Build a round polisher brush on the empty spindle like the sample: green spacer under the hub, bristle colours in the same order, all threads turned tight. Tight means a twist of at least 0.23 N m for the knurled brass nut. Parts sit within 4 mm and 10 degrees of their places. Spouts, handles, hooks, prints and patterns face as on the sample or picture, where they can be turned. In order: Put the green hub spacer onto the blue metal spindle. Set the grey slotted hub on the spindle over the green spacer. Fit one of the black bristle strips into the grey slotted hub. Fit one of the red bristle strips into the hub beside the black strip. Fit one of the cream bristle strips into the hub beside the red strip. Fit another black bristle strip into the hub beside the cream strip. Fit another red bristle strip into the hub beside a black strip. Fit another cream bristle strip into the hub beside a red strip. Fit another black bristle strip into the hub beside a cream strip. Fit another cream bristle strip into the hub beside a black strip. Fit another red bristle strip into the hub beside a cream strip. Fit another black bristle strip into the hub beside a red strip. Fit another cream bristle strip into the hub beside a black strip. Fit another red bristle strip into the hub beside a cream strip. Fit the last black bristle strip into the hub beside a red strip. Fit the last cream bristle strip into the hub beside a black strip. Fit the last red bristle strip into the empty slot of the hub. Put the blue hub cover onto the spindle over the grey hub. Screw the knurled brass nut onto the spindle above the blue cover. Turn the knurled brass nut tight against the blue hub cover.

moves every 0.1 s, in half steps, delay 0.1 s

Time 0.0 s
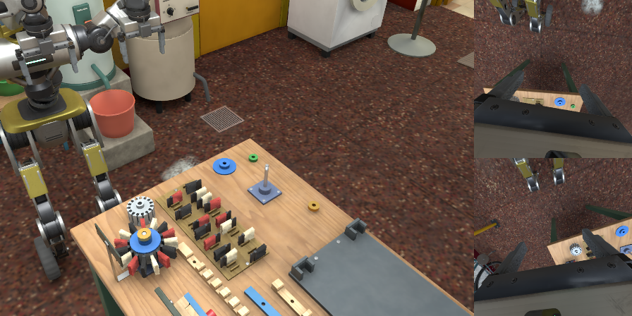C542 R379668517500600500585500552110e310627503 L431682570500600500585500552110e438643640

hold
B501500503
B502500509
B504500519
B505500529
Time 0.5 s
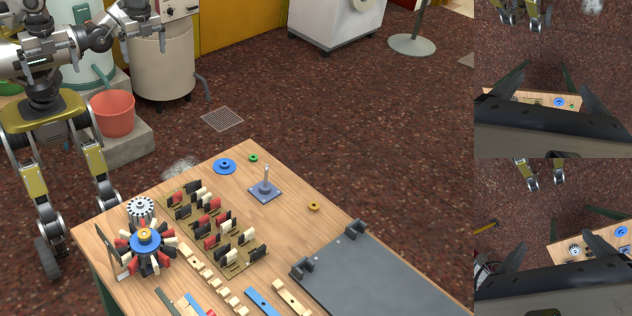C542 R382668517500600500584500554110e313627502 L432682572500600500584500555110e437643642

R502500501 B507500538
L501500503 B509500546
B511501554
B513501562
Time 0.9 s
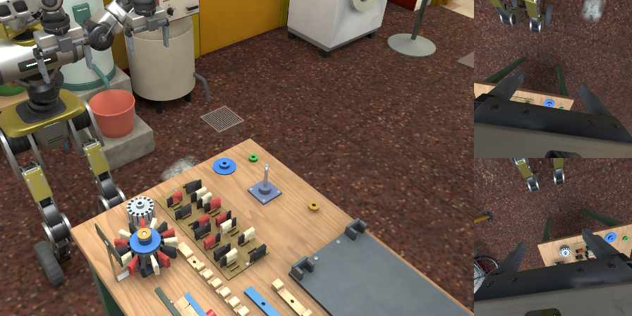C542 R393668522500600500576500565110e326627497 L435682582500600500576500565110e431643653

R502500501 B514501568
B514501573
B515501577
B516501580
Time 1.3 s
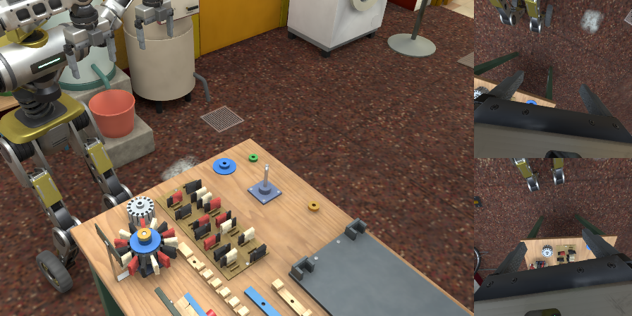C542 R409668532500600500560500580110e349627494 L437682600500600500560500580110e418643667

B517501582
B516501583
B516501583
R499500502 L499500502 B516502581
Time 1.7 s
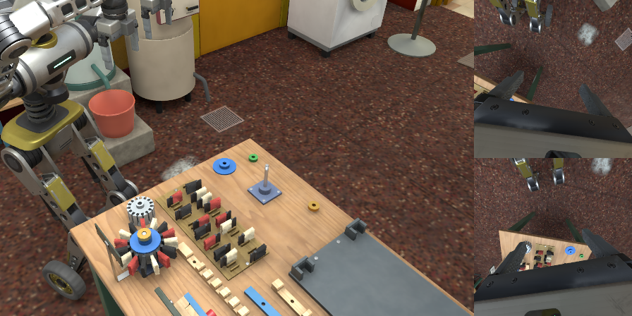C542 R425668547500600500539500592110e376627495 L436682620500600500539500592110e400643681

B516501578
B515501575
B514501570
B513501564
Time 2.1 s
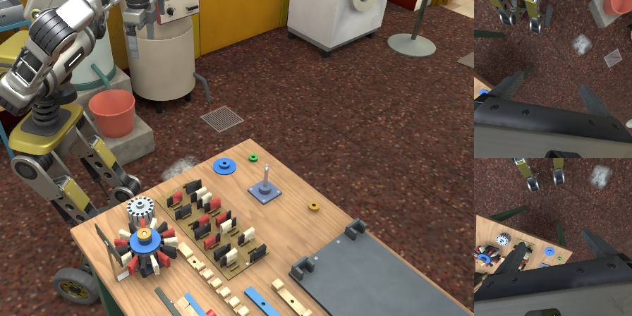C542 R435668563500600500518500598110e399627503 L430682637500600500518500598110e382644689

B511501557
B510500550
B508500542
L501500498 B506500533
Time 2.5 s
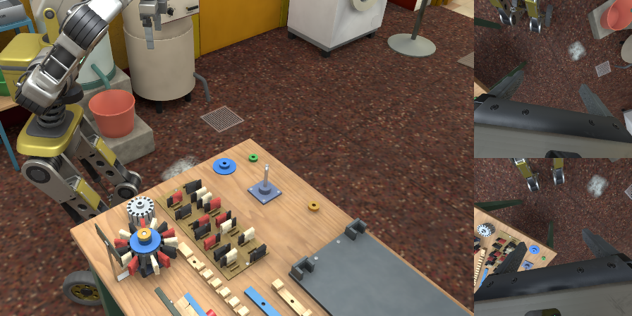C542 R440668576500600500502500600110e414627510 L424682648500600500502500600110e368644692

R501500498 B505500524
B503500514
R501500496 L501500498 B502500504
R499500497 B504500493
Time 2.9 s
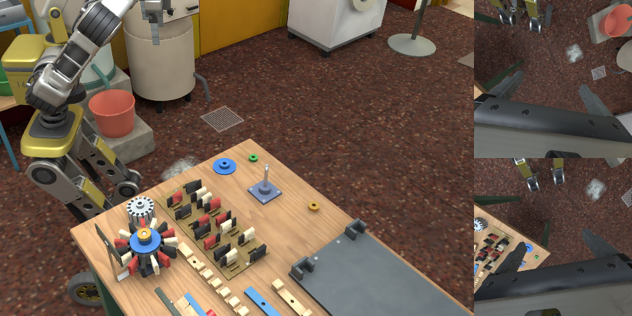C542 R442668580500600500498500600110e419627513 L422682651500600500498500600110e364643692

B511500482
L503500499 B519500471
L506500499 B526499461
L504500498 B532499451
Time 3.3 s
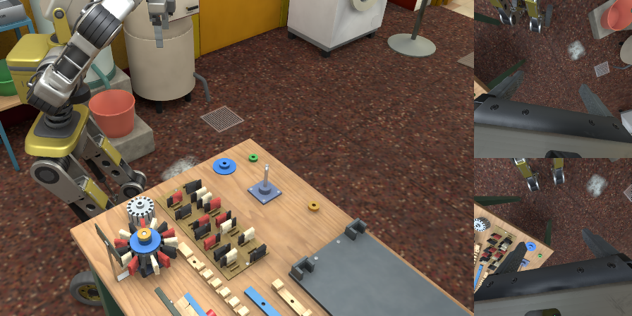C542 R449668573500600500506500600110e421627508 L435682646500600500505500600110e381643691

R499500497 B538498443
B543498435
B547497429
L502500497 B550496424
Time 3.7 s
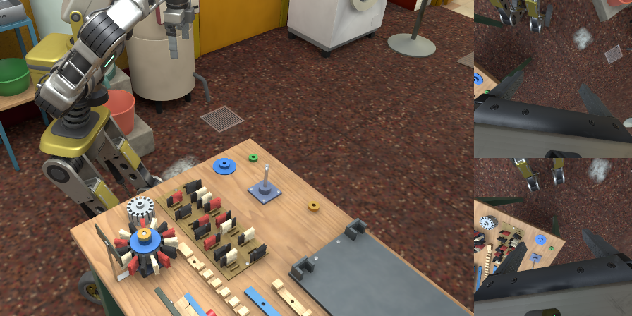C542 R465668555500600500524500597110e425627496 L464682628500600500524500597110e420643683

B552496421
B552496419
R501500498 B552496419
B552496421
